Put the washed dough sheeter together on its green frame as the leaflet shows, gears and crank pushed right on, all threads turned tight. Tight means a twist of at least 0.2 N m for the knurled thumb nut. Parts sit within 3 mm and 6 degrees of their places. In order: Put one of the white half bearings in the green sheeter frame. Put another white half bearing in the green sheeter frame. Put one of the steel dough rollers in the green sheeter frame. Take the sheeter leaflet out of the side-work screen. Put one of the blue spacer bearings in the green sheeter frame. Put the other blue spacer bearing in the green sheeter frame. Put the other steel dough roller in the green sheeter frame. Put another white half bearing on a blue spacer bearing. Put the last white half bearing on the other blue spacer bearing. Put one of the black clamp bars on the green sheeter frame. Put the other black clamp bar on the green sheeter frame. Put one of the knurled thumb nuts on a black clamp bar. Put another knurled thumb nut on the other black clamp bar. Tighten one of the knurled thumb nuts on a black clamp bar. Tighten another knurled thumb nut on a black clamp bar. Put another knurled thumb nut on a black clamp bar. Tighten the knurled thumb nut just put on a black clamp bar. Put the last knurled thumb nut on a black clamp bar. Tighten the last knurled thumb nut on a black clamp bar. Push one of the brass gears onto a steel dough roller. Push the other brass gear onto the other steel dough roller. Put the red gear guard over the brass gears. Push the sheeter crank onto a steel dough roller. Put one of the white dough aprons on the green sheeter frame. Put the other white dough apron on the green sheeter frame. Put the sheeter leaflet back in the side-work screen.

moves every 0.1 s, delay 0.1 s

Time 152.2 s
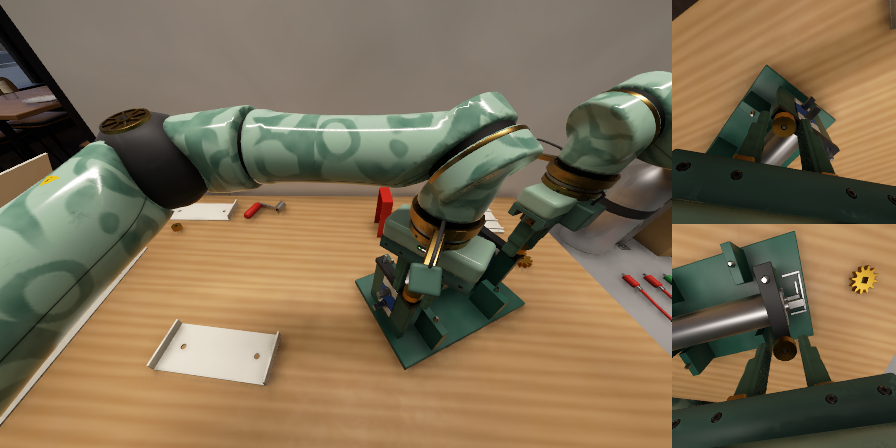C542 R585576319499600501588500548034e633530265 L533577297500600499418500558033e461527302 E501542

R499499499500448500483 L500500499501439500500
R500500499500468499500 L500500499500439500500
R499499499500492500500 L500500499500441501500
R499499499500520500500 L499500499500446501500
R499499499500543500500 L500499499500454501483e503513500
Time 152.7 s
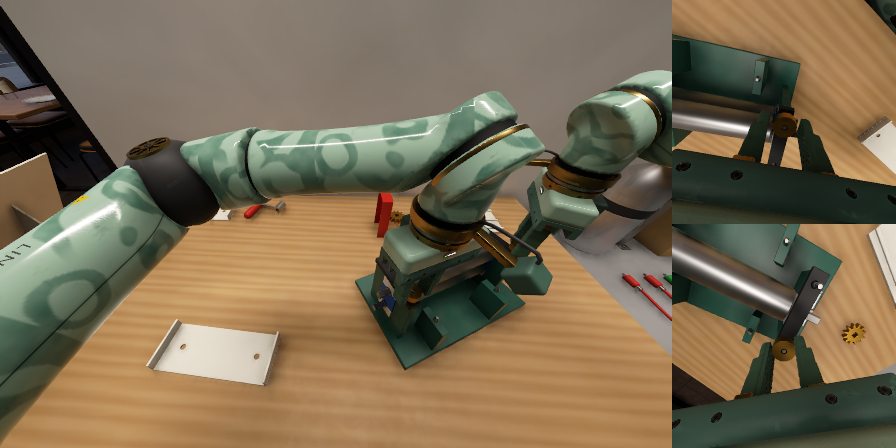C542 R585576319499600501549500587025e633528265 L533577297500600500412500453033e462534303 E501542

R499499499500555501500 L499499499500473500500
R499499499500560501500 L500500500501493500500
R499499499500561500500e500502501 L500500500500517500500
R499499499500561500500 L500500500500537500500
R498499499500561501500 L500500500500551499490
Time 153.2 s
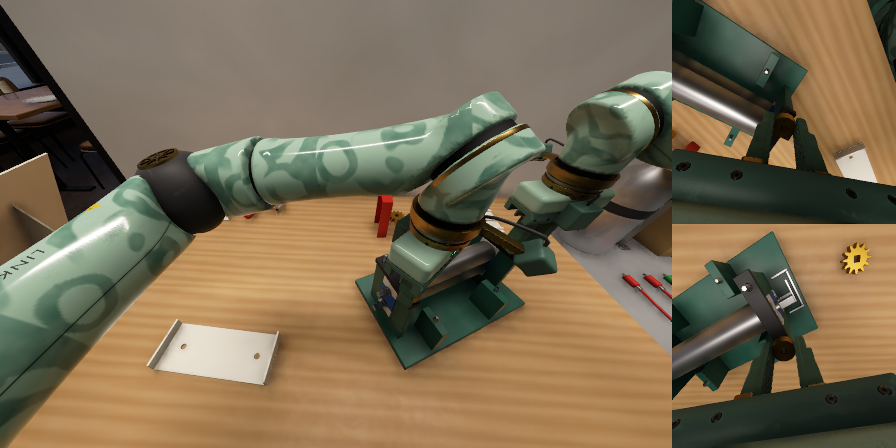C542 R585576319500600501600500503025e633530265 L533577297500600500420500439023e463537303 E501542

R499499499500561501500 L500500500500558499500
R499499499500561501500 L500500500500561499500
R499499499500562500490 L500500500500561499500
R499499499500562500500 L500500500500561499500e498490499
R499499499500561501500 L500500500500562499500
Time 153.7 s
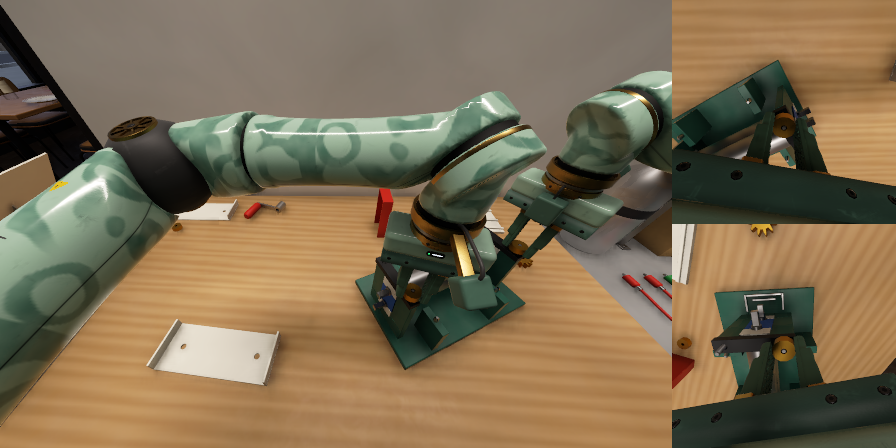C542 R585576319500600501546501411024e633533266 L533577296499600500409500540023e462529303 E501542

R499499499500561501500e500505501 L500499500500562498500
R499499499500561501500 L500499500500561498500
R499499499500561500500 L500499500500561499500
R499499499500561501500 L500499500500561499500
R499499499500558501500 L500499500499561499500
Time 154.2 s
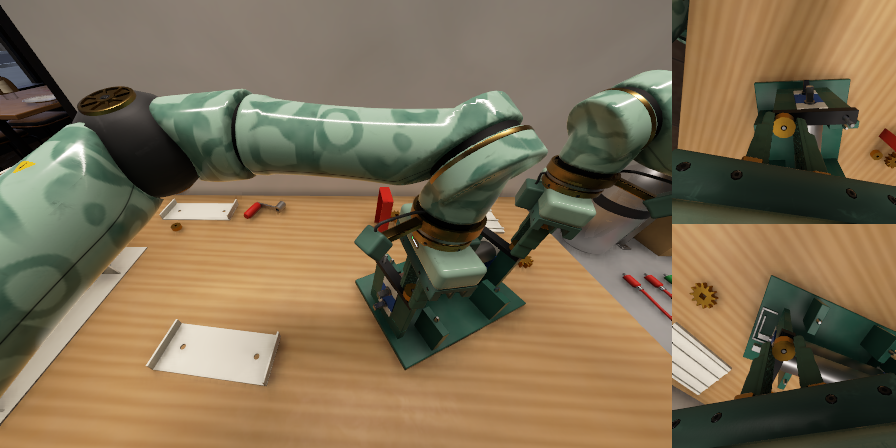C542 R585575319500600501440500420024e633536267 L533576296500600500497500600023e461522301 E501542

R499499499500552501500 L500499500499560499500e500493498
R499499499500532500500 L500499500500560499500
R498499499500512500500 L500499500500561499500
L500499500500561499500
L500499500500561499500e501497499
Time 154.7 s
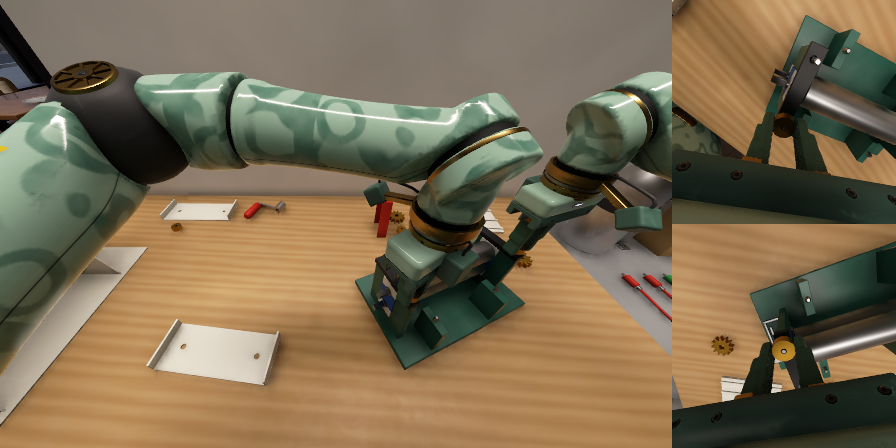C542 R585576319500600501405500468024e633539268 L533577297500600500589500546023e461518300 E501542

L500499500500561499500
L500499500500560499500
L500499500500555499500
L500499500500546499500
L500499500500528499500
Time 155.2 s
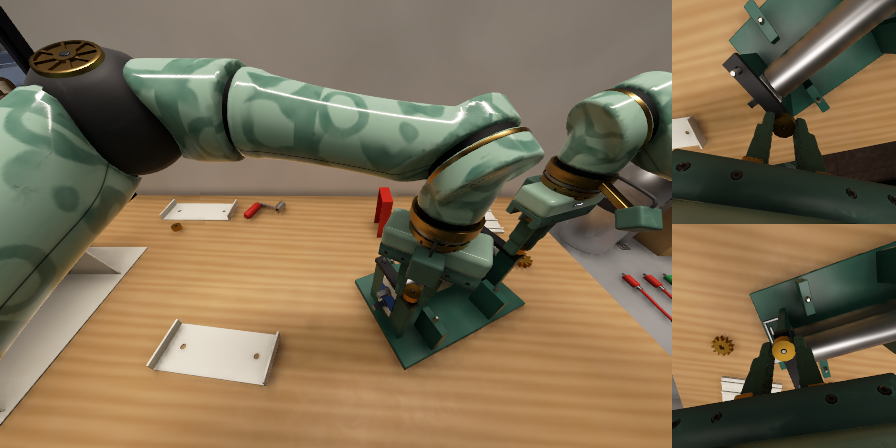C542 R585576319500600501405500468024e633539268 L533577297500600500584500445023e461515299 E501542

hold
hold
hold
R498499499500500500510 L500499500500500500510
R498499499500500500509
R499499499
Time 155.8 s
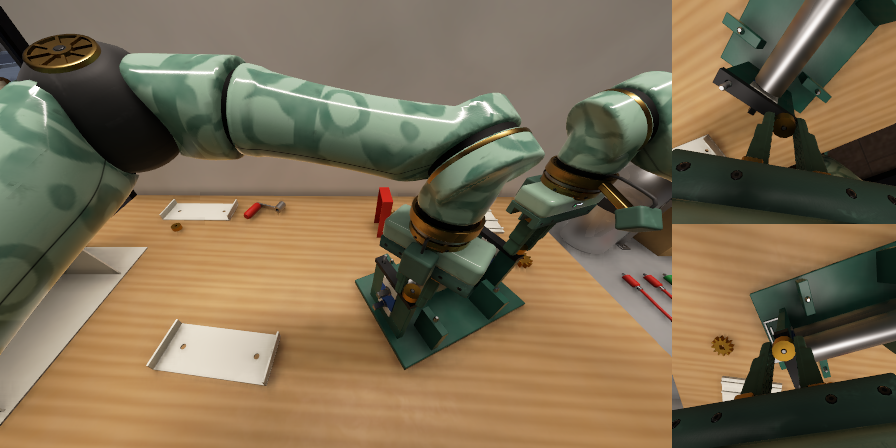C542 R585576319500600501405500469034e633539268 L533577297500600500573500432028e461514299 E501542

hold
R501499499500488500500 L500499499500488500500
R500499500500467500500 L500499499500467500500
R500499500500450500500 L500500499500450500500
R500500499500443500500 L500500500500442500500e500508503
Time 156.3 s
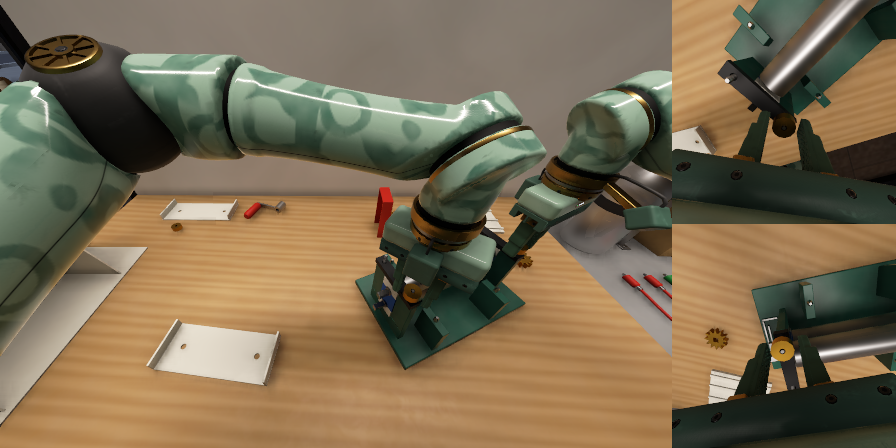C542 R585576319500600501414500449033e633538267 L533577297500600500586500449033e461515299 E501542

R500500499500440500500 L500499500500440500500
R500499499500439499500 L499500499500439500500
R500499500500439499500e501490497 L499499499500439500500
R500499500500439500500 L499500499500439501500
R500499499500440500500 L500500499500439501500e500510503
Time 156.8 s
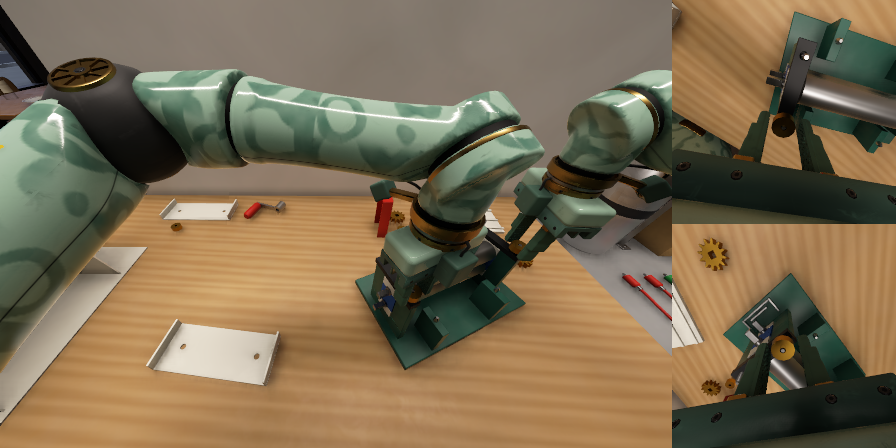C542 R585576319499600501506501400033e633535266 L533577297500600500585500553033e461518300 E501542

R500500499500439499500 L500500500501440500500
R499500500500439499500 L500499500501440500500
R499499500500439500500 L500499499500439501500
R500499499500439500500 L500500499500439501500e502511502
R501499499500440500500 L500500499500439500500
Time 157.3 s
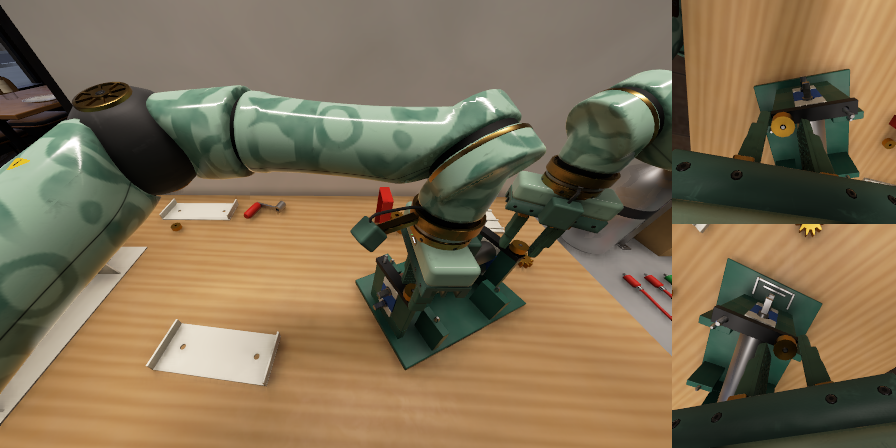C542 R585575319499600500593501462033e634532266 L533576297500600500489500599033e461522301 E501542

R499499499500439500500 L500500499501439500500
R499500499500439500500 L499500499500439501500
R500499500501441500500 L500499499500441501500e502513502
R500499500500444500500 L500499500500444501500
R500499500500458499483 L500500500500458500483
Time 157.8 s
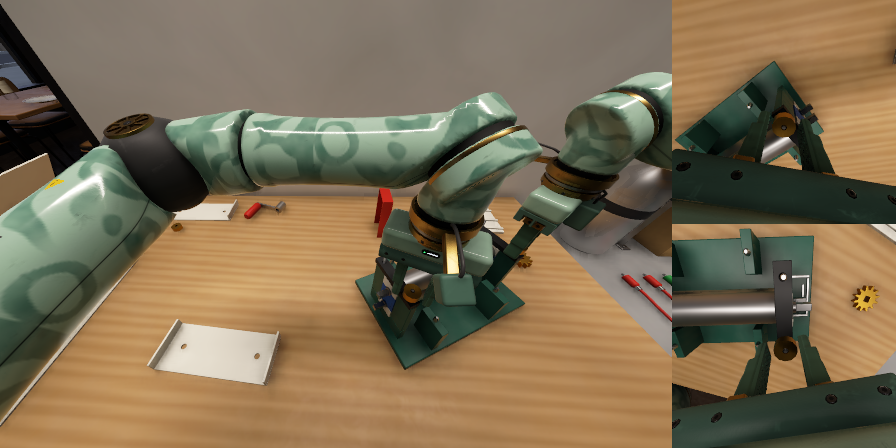C542 R585576319499600501575500566033e633529265 L533577297500600500406500534033e461529303 E501542

R500500499500479500500 L500500499501479500500
hold
R499499498500500500500 L500499499
hold
hold
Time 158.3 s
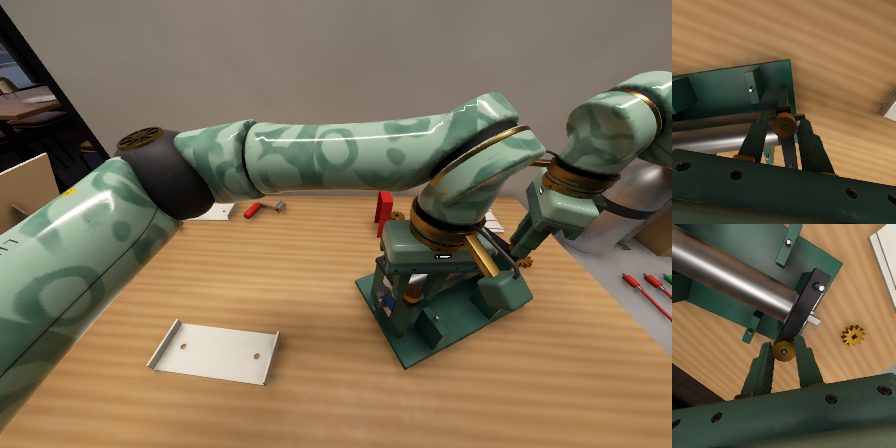C542 R585576319499600501544500590025e633528265 L533577297500600500400500496032e462531303 E501542

hold
hold
R499499499500512500500e500498500 L500499499500512500500
R499499499500533500500 L500499499500533500490
R499499498500550501500 L500499499500549499500
R499499498500558501500 L500499499500557499500
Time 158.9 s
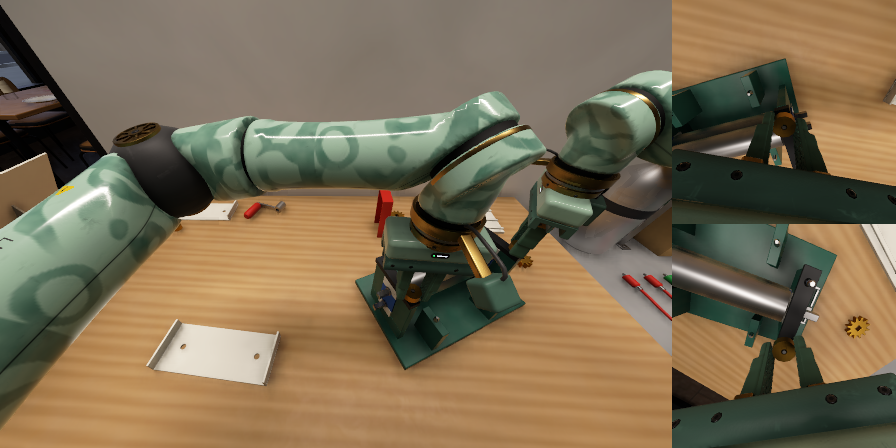C542 R585576319500600501562500579025e633528265 L533577297500600500402500517023e462529303 E501542

R499499498500561500500 L500499499500560500500
R499499498500562500500 L500499500499561499500e500491498
R499499498500563501500 L500499500499561499500
R499499498500562501500 L500499500500560499500
R499499499500562501500 L500499500500561499500
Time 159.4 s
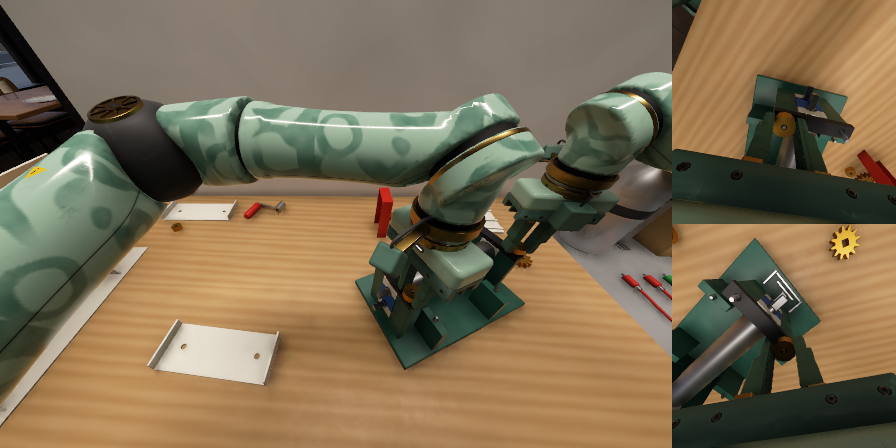C542 R585576319500600501600500493024e633531265 L533577297500600500459500591023e461524302 E501542

R499499499500562501490e500503502 L500499500500561499500e500494498
R499499499500561501500 L500499500500561499500
R499499499500561501500 L500499500499561499500
R499499499500561501500 L500499500499561499500
R499499499500561501500 L500499500500560499500
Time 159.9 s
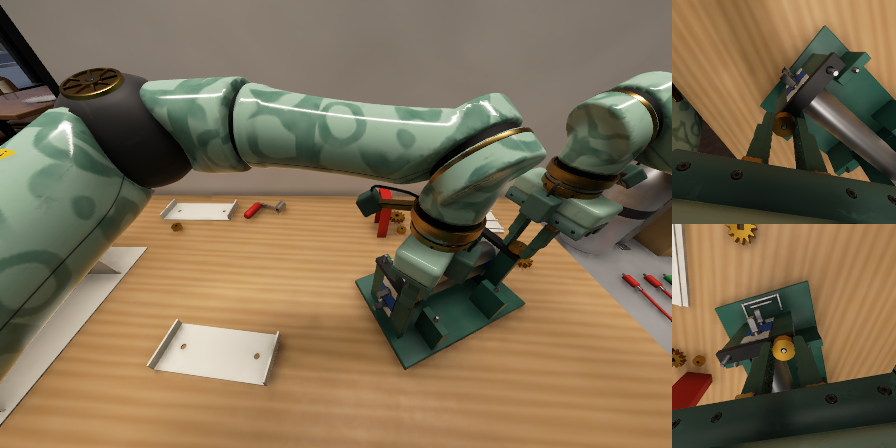C542 R585576319500600501525501403024e634534266 L533577296500600500573500568023e461519301 E501542

R499499499500561501500 L500499500500560499500
R499499499500561501500 L500499500500561499500
R499499499500559501500 L500499500500559499500
R499499499500556501500 L500499500500556499500e499498499
R499499498500542501500 L500499500500543499500
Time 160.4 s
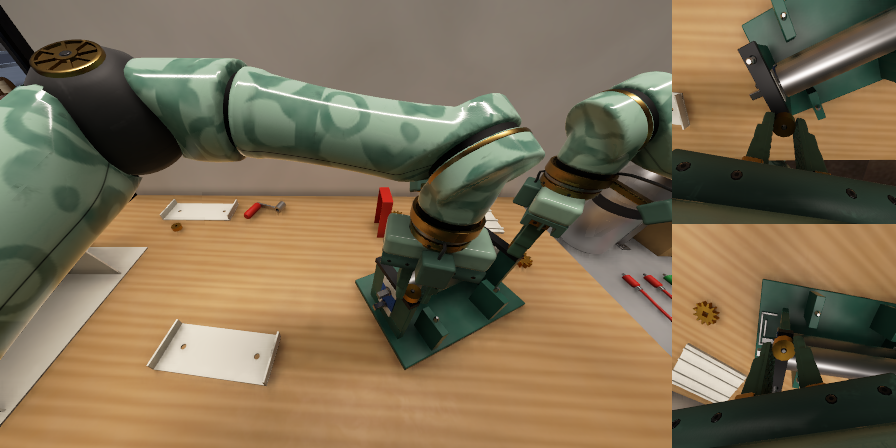C542 R585576319500600501424500435024e633538267 L533577296500600500594500465023e461515299 E501542

R499499498500521501500 L500499500500521499500
hold
hold
R499499498500500500510 L500499500500500499510
hold
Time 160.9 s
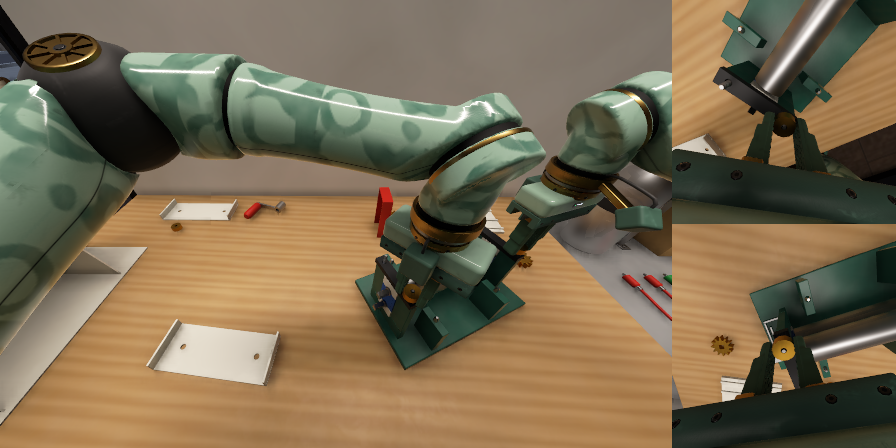C542 R585576319500600501405500468024e633539268 L533577296499600500573500432023e461514299 E501542

L500499500
hold
R500499500500496501500 L500499500500496500500
R500499500500478500500e501494498 L500499499500478500500
R500499499500458500500 L500499499500458500500
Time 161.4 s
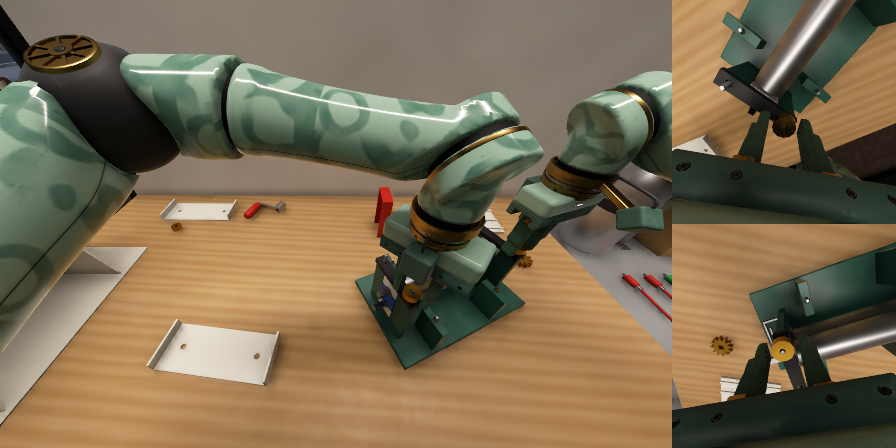C542 R585576319499600501406500467034e633539267 L533577297500600500575500434033e461514299 E501542

R499499499500445500500 L500500499500445500500
R499500500500441500500 L500500500500441501500
R500500500500439499500 L500500500500439501500e500509503
R500499499500439499500 L499500499500439500500
R500499499500439500500 L499499499501439500500
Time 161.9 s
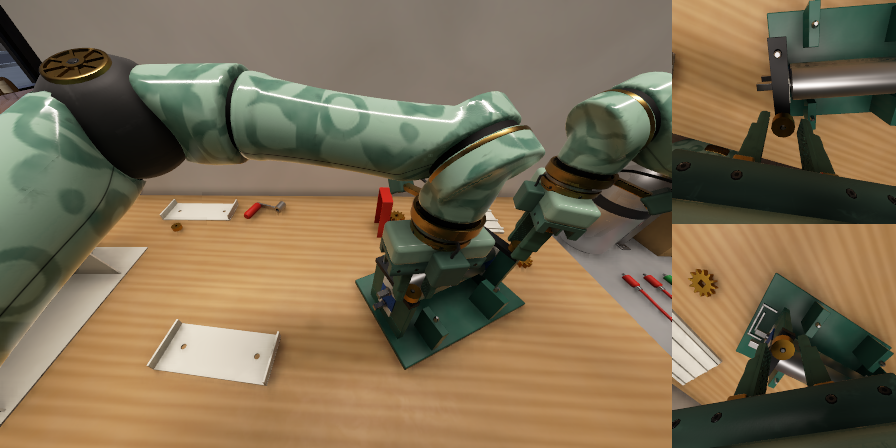C542 R585576319499600501473500404034e633536267 L533577297500600500597500522033e461517300 E501542

R500499499500440500500 L500499499500439501500
R500499499500440500500 L501500499500440500500
R500499500500439499500 L500500500500439500500
R500500500501439499500 L499500500501439501500e500511503
R499500499500439500500e500491498 L499499500500439501500
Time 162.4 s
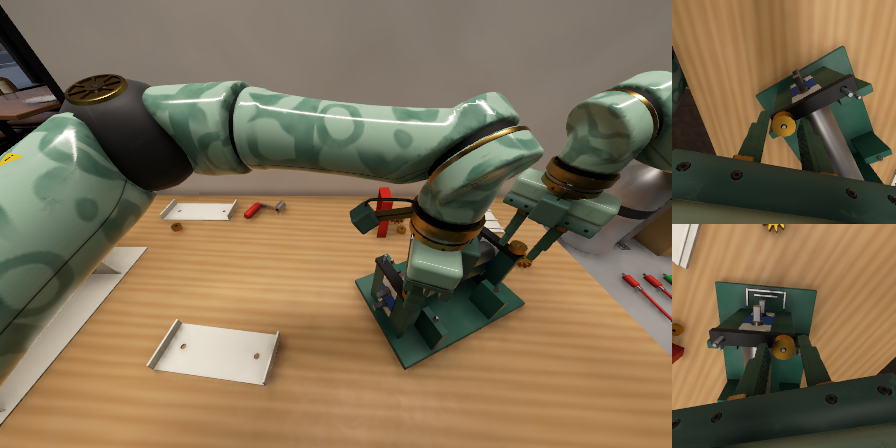C542 R585576319499600500575501433034e633533266 L533577297500600500522500597033e461521301 E501542

R500499499500439500500 L500499499500439500500
R500498500500439500500 L500499499500439500500
R500499499500439500500 L500500499501439501500
R500500499500440500500 L500500499500440501500
R500500500500442500500 L500500499500443501500e502514502
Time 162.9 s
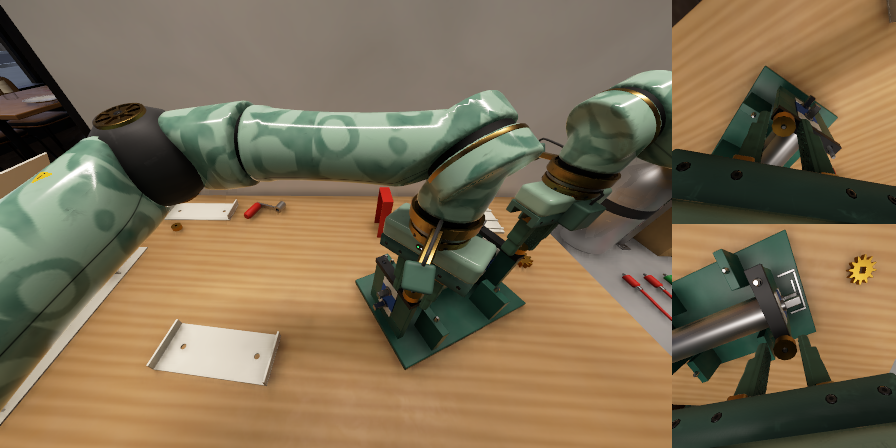C542 R585575319499600500592501539034e633529265 L533576297500600500422500562033e461526302 E501542

R500499500500448500483 L499500500500449501483
R499499500501468500500 L500500500500468500500
L500500499501488500500
R499499498500499500500
R499499498500504500500 L500500498500504500500
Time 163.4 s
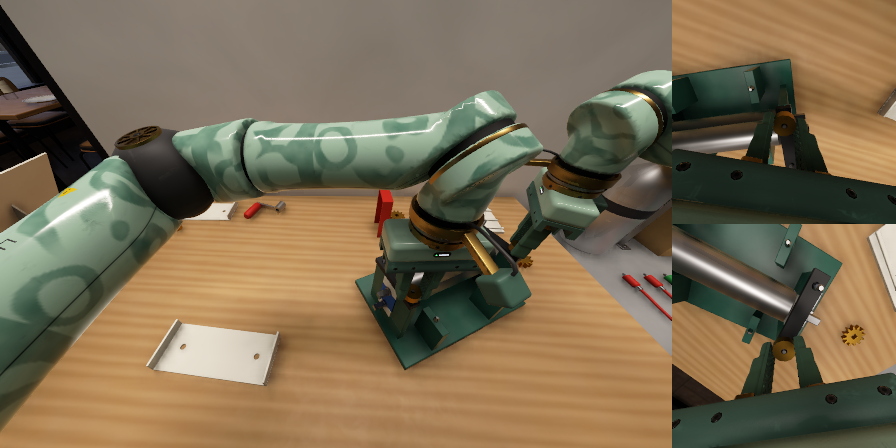C542 R585575319499600501544499590024e633528265 L533577297500600500400500495024e461531303 E501542

R499499499500522500500 L500500498500523500490
R499499499500543500490 L500500498500543500500
R499499498500555500500 L500500499500555500500
R499499498500560501500 L500499499499560500500
R499499498500562501500e500504501 L499499499499561500500
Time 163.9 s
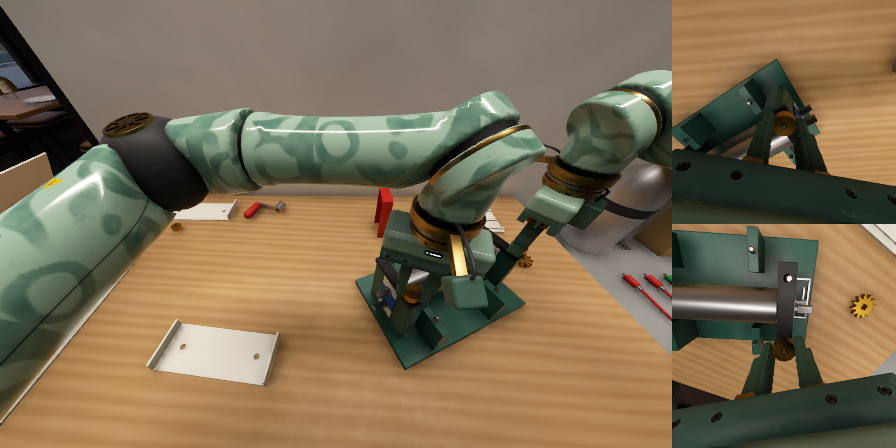C542 R585575319500600501576500565024e633529265 L533577297500600500407500536023e461527302 E501542

R499499498500562501500 L499499499500561499500
R499499498500562501500 L499499499500561499500e497494499
R499499498500562501500 L499499499500560499500
R498499498500562501500 L499499500500560499500
R498499498500563501500 L499499500500561499500
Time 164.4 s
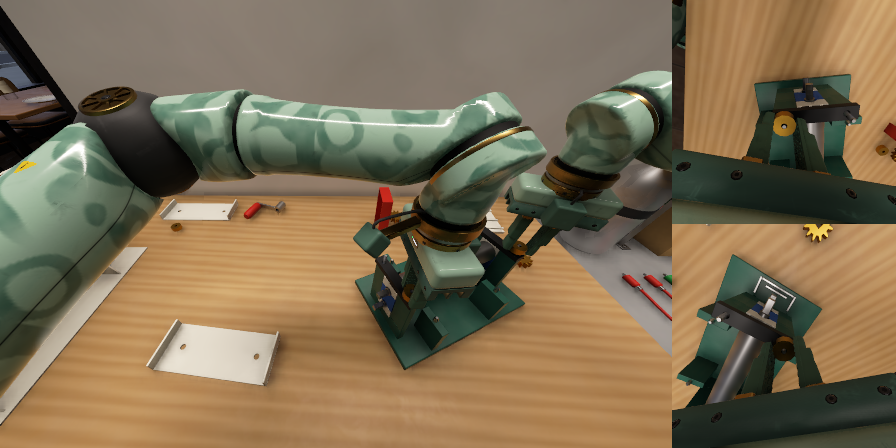C542 R585576319500600501587500451023e633532266 L533577296500600500503500600023e461522301 E501542

R498499498500562502500 L499499500500561500500
R498499498500562502500e501503499 L499499500500561500500
R498499499500562501500 L499499501500561499500
R498499499500563501500 L499499501500561499500
R498499499500562501500 L500499501500561499500
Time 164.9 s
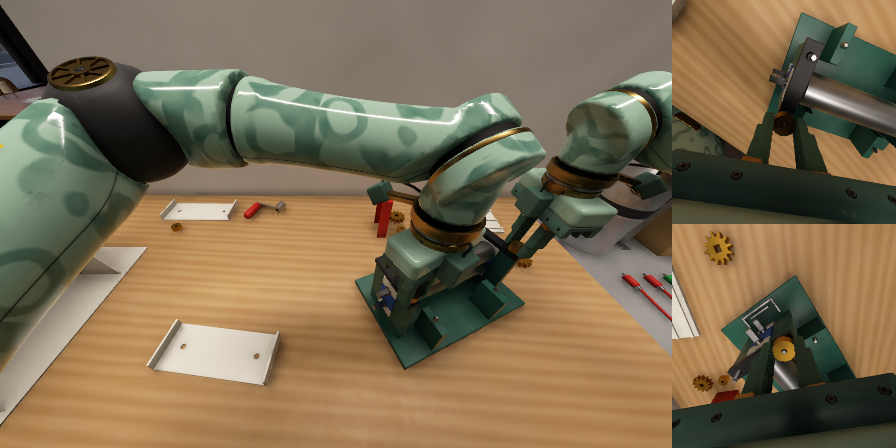C542 R585576319500600501504501400023e633534266 L533577296500600500586500551023e461517300 E501542

R498499499501561501500e500506501 L500499501500560499500e500497499
R498499499501559501500 L500499501500558499500
R498499499500553501500 L500499501500551499500
R498499499500533501500 L501499501500532499500
R498499500500513501500
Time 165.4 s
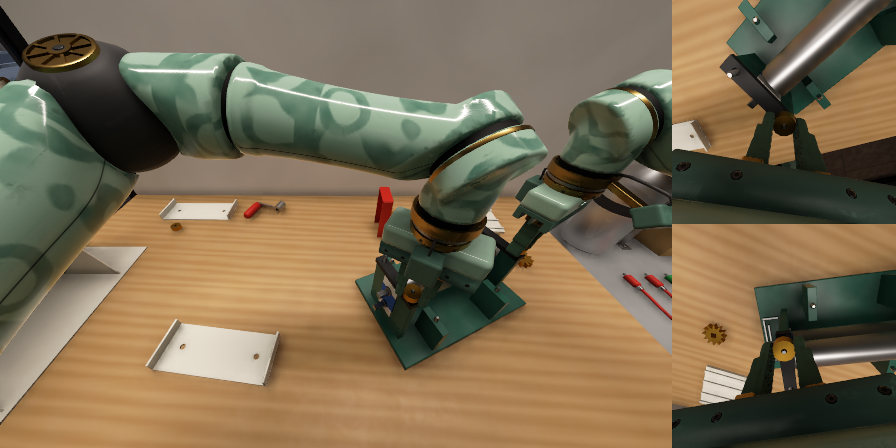C542 R585575319500600501410500457023e633537267 L533576296499600500580500440023e461514299 E501542

L501499501500502499500
hold
hold
R498499500500501501510 L501499501500499499510
hold
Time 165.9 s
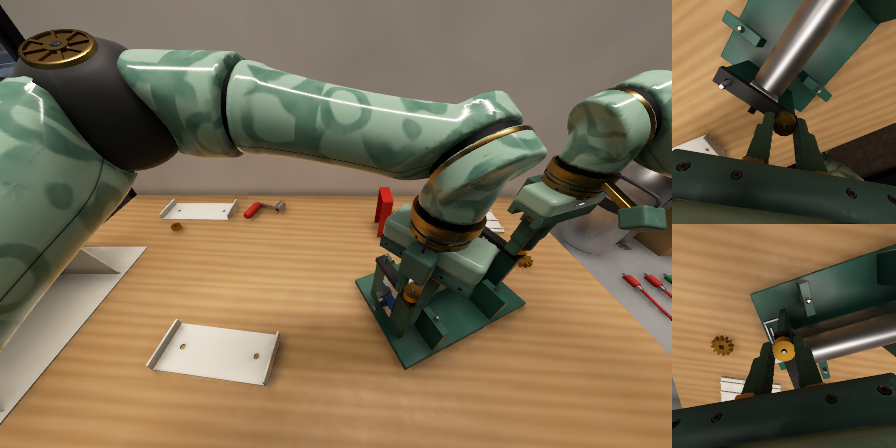C542 R585575319500600500405500467023e633538267 L533576296499600500573500432023e461514299 E501542

hold
hold
R500499499501497500500 L500499499500496500500
R500499499500478500500 L500499499500478500500
R500499499500458500500 L500499499500458500500
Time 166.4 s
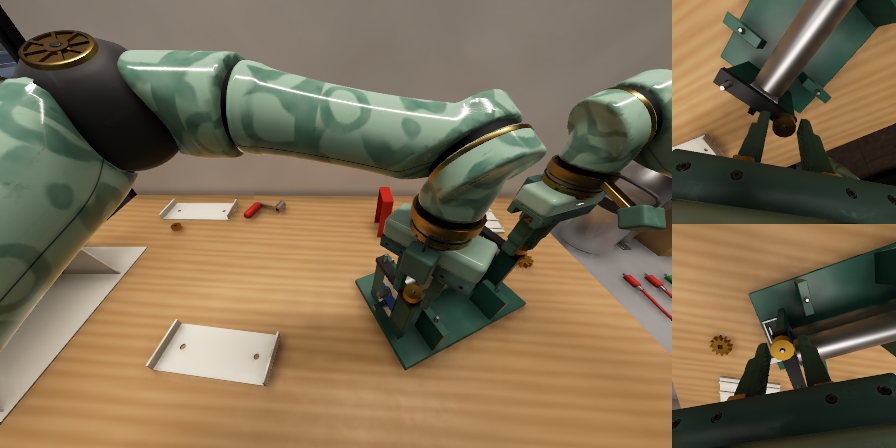C542 R585575319499600501406500466033e633538267 L533576296500600500575500434033e461514299 E501542

R500500499500446500500 L500500500500446500500
R500499499500441499500 L499500500501441500500e500508503
R500499500500440499500 L499499500501439501500
R499499500500439500500 L499500499500439500500
R500500499500439500500 L500500499500439500500
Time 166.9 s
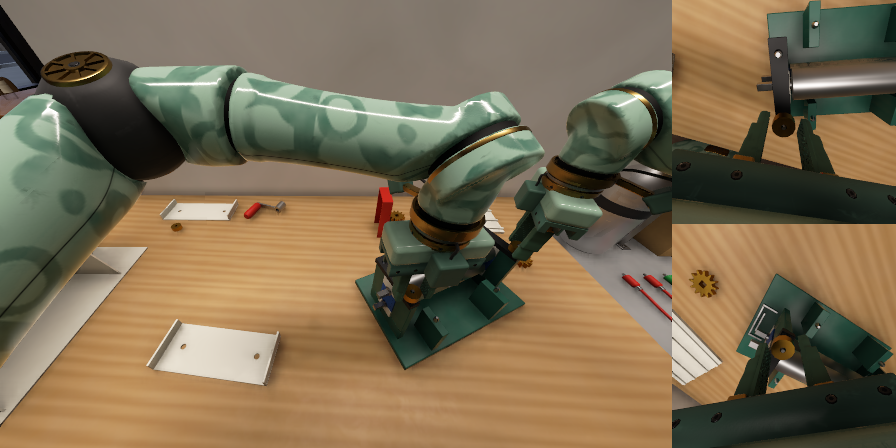C542 R585576319499600501472500404033e633535267 L533577297500600500597500522033e461517300 E501542

R500500499501439499500 L500500499500439500500
R500499499501439499500 L500499499500439501500
R500499500500439500500 L500499500500439501500e501511503
R500499500500439500500 L500500500500439500500
R500500500500439499500 L500500500501439500500
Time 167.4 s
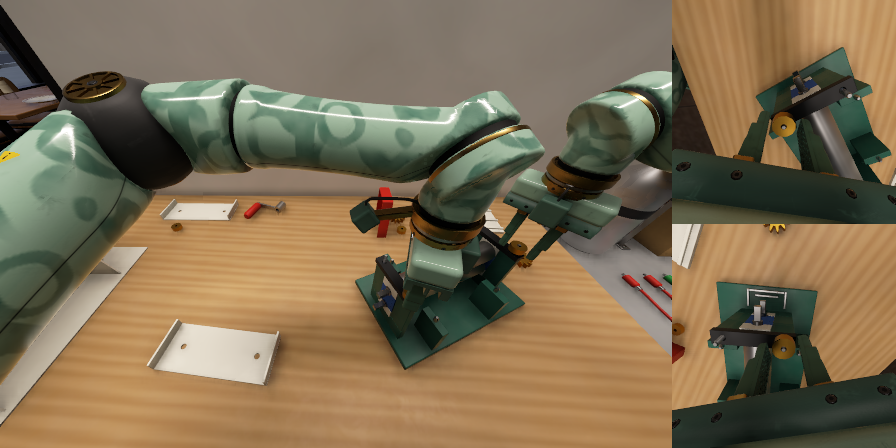C542 R585576319499600501575501434033e634532266 L533577297500600500522500598033e461521301 E501542

R500499499500439499500 L500499499501439501500
R499499499500439500500 L500499499500439501500
R500499499500440500500 L500500499500439500500
R500499500500440500500e500492498 L499500499500440500500e500515503
R500499499500442500500 L499500499500443501500
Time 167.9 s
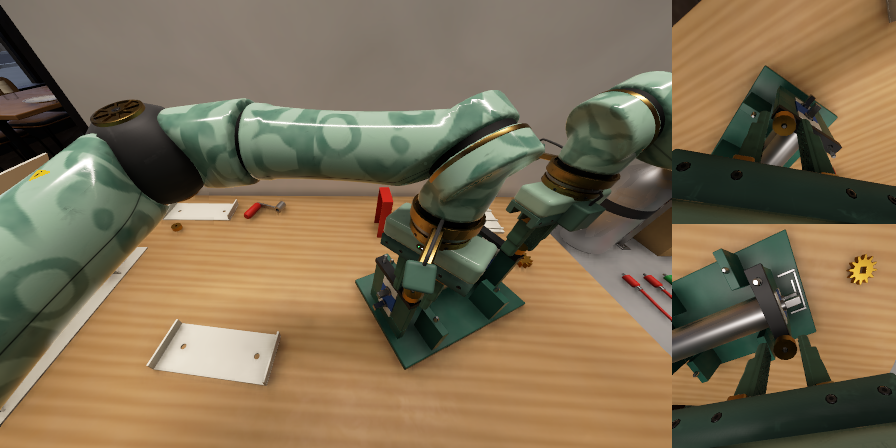C542 R585576319499600501592500538033e633530265 L533577297500600500422500562033e461526302 E501542

R500499500500449500483 L500500499500449501483
R500500499500468500500 L501500499501468501500
L500499500500488500500
hold
R499499499500504500500 L500499499500504500500
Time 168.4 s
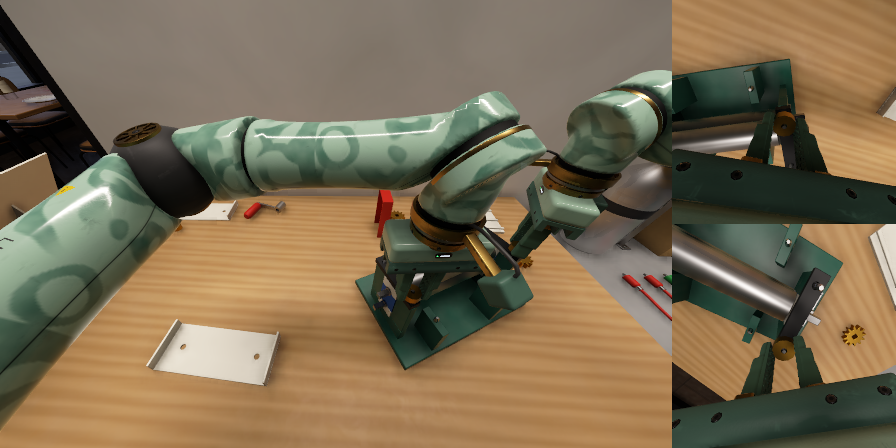C542 R585576319499600501544500590024e633527265 L533577297500600500400500496024e462530303 E501542

R499499499500522500500 L500499499500523500490
R499499499500543500490 L500499499500543499500
R499499499500555500500 L500499499500554499500
R499499499500560500500 L500499499500559499500
R499499498500562500500 L500499499500561499500
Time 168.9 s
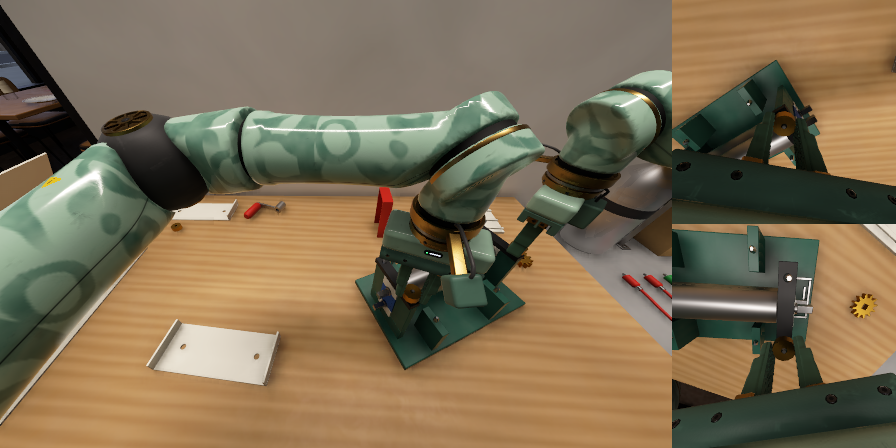C542 R585576319499600501583500556024e633529265 L533577297500600500411500546023e461527302 E501542

R499499498500563500500e500503500 L500499499500561499500e499494499
R499499498500562500500 L500499499500561499500
R499499498500562501500 L499499500500561499500
R498499498500562501500 L499499500499561499500
R498499499500562501500 L499499500499560499500
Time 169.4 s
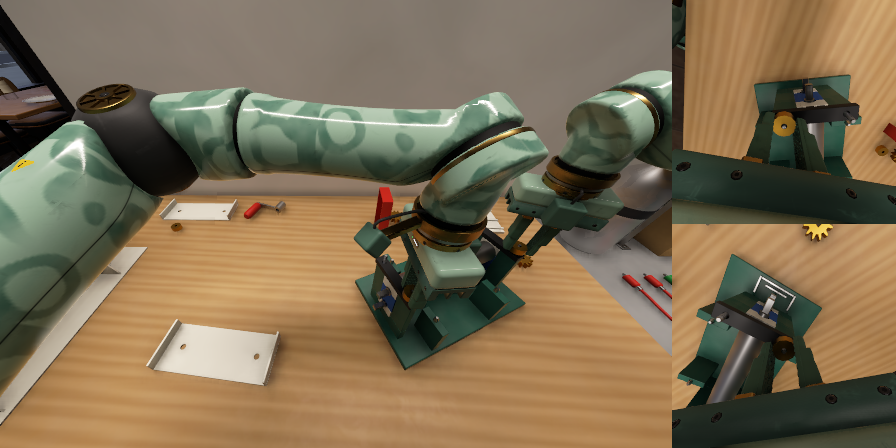C542 R585576319500600501592501460023e633531266 L533577296499600500492500600023e461521301 E501542

R498499499500562501500 L499499500500560499500
R498499499500562501500 L500499500500561499500
R498499499500562501500 L500499500500561499500
R498499499501562501500e501504499 L500499500500561499500
R498499499501562501500 L500499501500561499500
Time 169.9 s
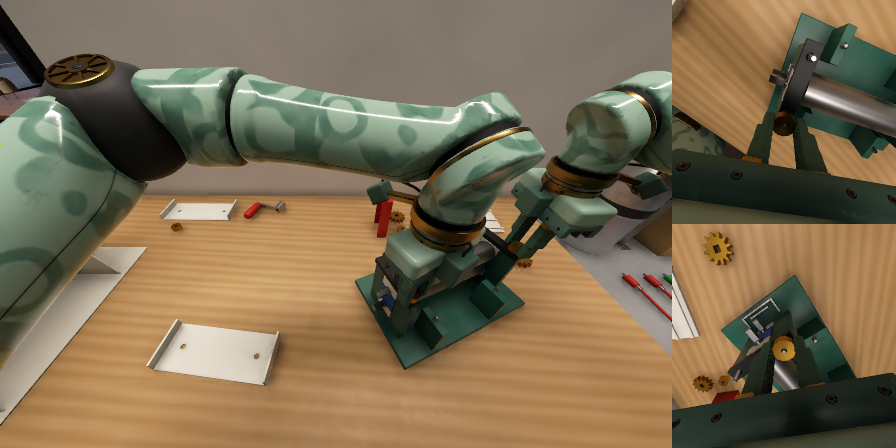C542 R585576319500600500504500400023e633535267 L533577296500600500586500551023e461517300 E501542

R498499499500561501500 L500499501500560499500e500498499
R498499499500559501500 L500499501500558499500
R498499499500552501500 L500499501500551499500
R498499499500533501500 L500499501500532499500
hold
